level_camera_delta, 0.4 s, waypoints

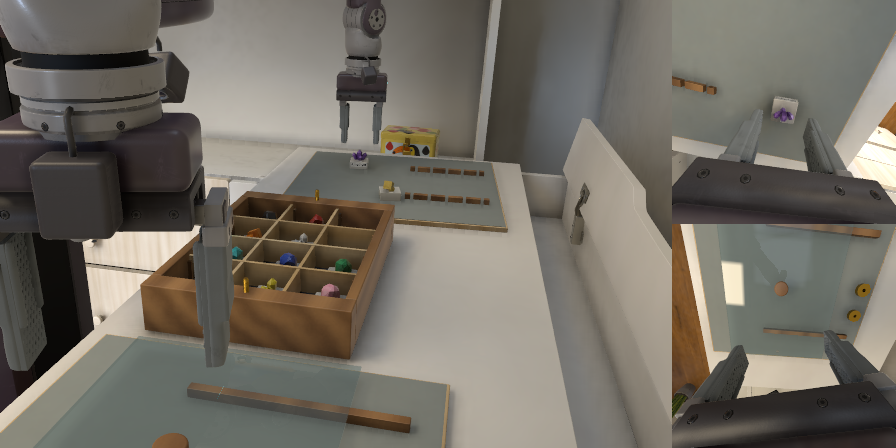R -116 189 300, 0 100 0, 100 0 6, 94. L 55 289 1209, 0 100 0, -100 0 10, 52. Base. Camera 361, 1 37 93, 100 -2 0

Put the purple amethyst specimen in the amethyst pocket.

R500500500 L501538500 B500500500
